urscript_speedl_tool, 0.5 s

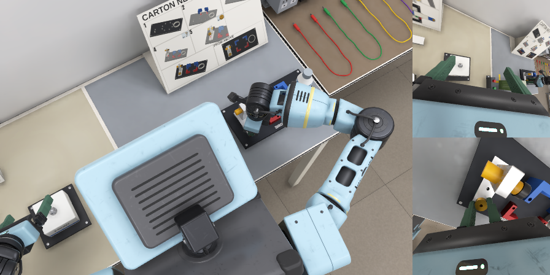R 152 1290 560, 0 100 -1, 32 0 95, 25. L -436 1043 232, -3 64 77, 87 -36 33, 110. Base. Camera 1331, 0 93 38, 100 0 0

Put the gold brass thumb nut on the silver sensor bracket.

speedl(in_tool([0.001, 0.001, 0.007, 0.00, -0.01, 1.53]), a=5) # right
rq_move(255) # right
speedl(in_tool([0.000, 0.000, 0.000, 0.00, 0.00, 0.00]), a=5) # left
rq_move(0) # left
set_base([0.000, 0.000, 0.000])
